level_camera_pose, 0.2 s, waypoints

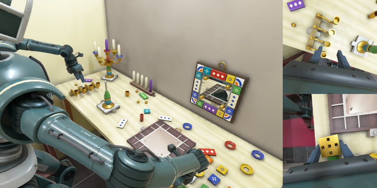R 121 689 448, -32 91 27, 65 0 76, 58. L -392 554 1064, 18 96 20, 77 -1 -64, 49. Base. Camera 707, 1 53 85, 100 -1 0
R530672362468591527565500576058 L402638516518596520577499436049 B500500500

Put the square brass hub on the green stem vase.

R530671362469591527565500576052
